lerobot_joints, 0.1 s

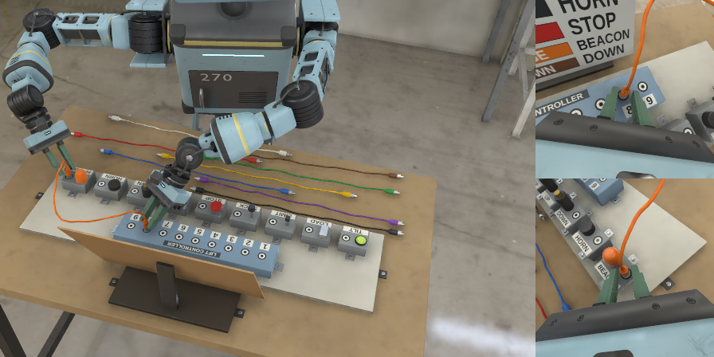R joints 134 111 -117 117 108 -54 -46, 376 -462 73, 46 46 -76, 70 -72 0, 23. L joints 117 -8 -108 70 70 -38 43, 567 -213 74, 42 -52 -75, -77 -63 0, 23. Torso joints 426. Base. Camera 1569 14 1234, -71 5 -71, 3 100 4
{"right_j1.pos": 133.7, "right_j2.pos": 111.2, "right_j3.pos": -117.4, "right_j4.pos": 117.4, "right_j5.pos": 107.9, "right_j6.pos": -53.6, "right_j7.pos": -46.4, "right_grip.pos": 21, "left_j1.pos": 117.0, "left_j2.pos": -8.3, "left_j3.pos": -108.4, "left_j4.pos": 70.3, "left_j5.pos": 70.2, "left_j6.pos": -38.1, "left_j7.pos": 43.5, "left_grip.pos": 21, "t1.pos": 425.5, "forward.pos": 0.0, "left.pos": 0.0, "turn_left.pos": 0.0}

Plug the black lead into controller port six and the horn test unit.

{"right_j1.pos": 133.7, "right_j2.pos": 113.3, "right_j3.pos": -113.6, "right_j4.pos": 118.9, "right_j5.pos": 108.4, "right_j6.pos": -57.3, "right_j7.pos": -45.6, "right_grip.pos": 21, "left_j1.pos": 121.2, "left_j2.pos": -4.3, "left_j3.pos": -108.3, "left_j4.pos": 81.0, "left_j5.pos": 66.8, "left_j6.pos": -40.4, "left_j7.pos": 51.4, "left_grip.pos": 21, "t1.pos": 425.9, "forward.pos": 0.1, "left.pos": 0.0, "turn_left.pos": 0.0}
